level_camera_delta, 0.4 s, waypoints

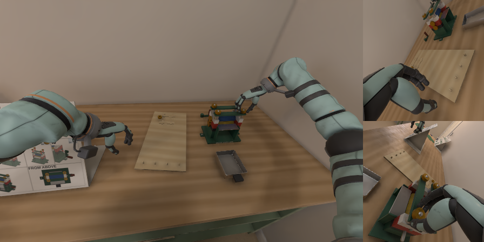R 295 299 462, 0 100 0, -99 0 17, 22, tips 13 21 105, 20 56 105, 5 56 105. L -175 314 250, 0 100 0, -44 0 -90, 30, tips 12 -18 105, 20 -61 105, 5 -61 105. Base. Camera 475, 3 63 78, 100 -4 0

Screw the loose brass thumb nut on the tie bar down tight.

R500500500500500500482t501519493i500490497m500491497 L500500500500500500499t500499500i500500500m500500500 B500500500
